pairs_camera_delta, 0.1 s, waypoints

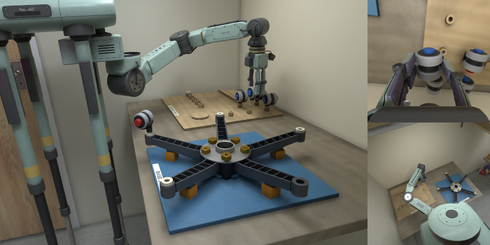R 301 -143 1140, 5 93 37, -36 -33 87, 49. Base. Camera 419, -6 -94 -35

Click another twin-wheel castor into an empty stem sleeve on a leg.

position x=+19 y=+4 z=-110 rotation rx=-1.9 ry=-22.5 rz=-8.7 grip=-9 | base forward=-1 left=+0 turn_left=+0.0
